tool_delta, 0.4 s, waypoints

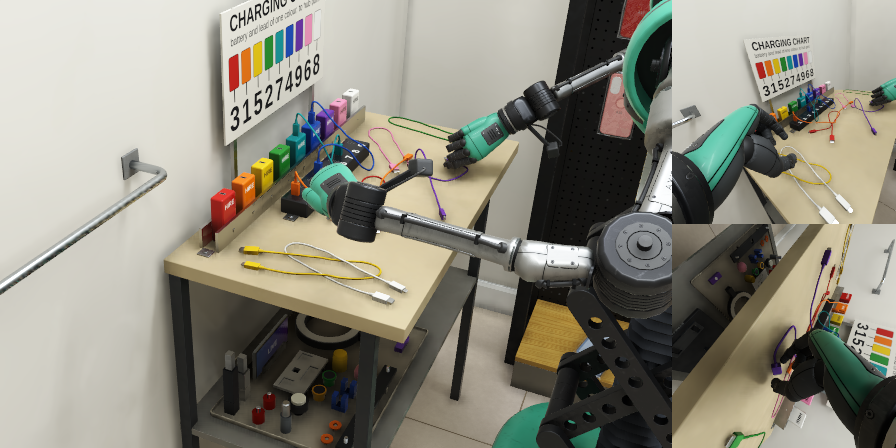R 283 725 1565, -50 60 62, -64 22 -74, 15, tips 15 26 125, 15 68 126, 6 43 75, -10 41 65, -22 39 60. L 42 582 1067, 19 78 59, 54 42 -73, 14, tips 15 -26 125, 15 -68 125, 6 -44 74, -10 -40 66, -22 -39 60. Base. Camera 744, 2 50 87, 100 -4 0

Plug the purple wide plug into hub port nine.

R504501503500498499499t500500500i500501500m500500500r500500500l501501500 L500500500500501499501t500500500i500501500m500500500r500500499l500500500 B500499500
